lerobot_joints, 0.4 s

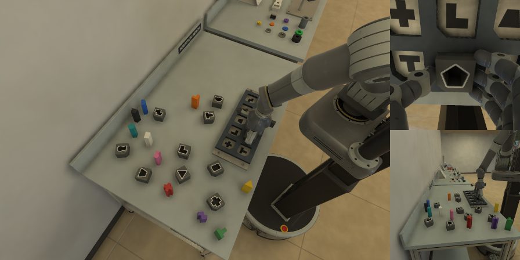R joints -88 44 -43 143 78 33 27, 278 218 53, 0 -1 -100, 38 -93 1, 49, tips 0 -37 175, 30 35 178, 0 35 178, -30 34 178. Torso joints 881. Base. Camera 65 776 927, 39 -35 -85, -63 -78 3
{"j1.pos": -87.8, "j2.pos": 44.3, "j3.pos": -43.1, "j4.pos": 142.9, "j5.pos": 77.6, "j6.pos": 33.1, "j7.pos": 27.5, "grip.pos": 32, "thumb_x.pos": 0.0, "thumb_y.pos": -36.6, "thumb_z.pos": 175.1, "index_x.pos": 30.3, "index_y.pos": 34.7, "index_z.pos": 177.8, "middle_x.pos": 0.0, "middle_y.pos": 35.3, "middle_z.pos": 177.8, "ring_x.pos": -30.3, "ring_y.pos": 33.8, "ring_z.pos": 177.7, "t1.pos": 881.3, "forward.pos": 0.0, "left.pos": 0.0, "turn_left.pos": 0.0}

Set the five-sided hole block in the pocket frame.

{"j1.pos": -87.9, "j2.pos": 44.1, "j3.pos": -43.2, "j4.pos": 143.0, "j5.pos": 77.3, "j6.pos": 33.0, "j7.pos": 27.7, "grip.pos": 33, "thumb_x.pos": 0.0, "thumb_y.pos": -38.7, "thumb_z.pos": 175.2, "index_x.pos": 30.3, "index_y.pos": 36.7, "index_z.pos": 177.8, "middle_x.pos": 0.0, "middle_y.pos": 37.4, "middle_z.pos": 177.8, "ring_x.pos": -30.3, "ring_y.pos": 35.8, "ring_z.pos": 177.7, "t1.pos": 881.2, "forward.pos": 0.0, "left.pos": 0.0, "turn_left.pos": 0.0}
